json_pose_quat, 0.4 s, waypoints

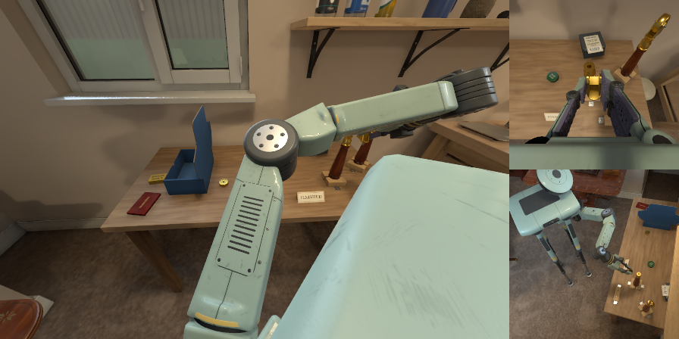R 277 -696 1034, 53 -55 -65, -71 -70 1, 22. Base. Camera 213 -65 1272, 53 -60 -61, -75 -66 0
{"arm": {"position": [0.277, -0.696, 1.034], "rotation": [0.165, 0.837, -0.349, 0.387], "gripper": 0.022}, "base": [0.000, 0.000, 0.000]}

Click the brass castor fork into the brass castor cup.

{"arm": {"position": [0.289, -0.694, 1.055], "rotation": [0.165, 0.837, -0.349, 0.389], "gripper": 0.000}}
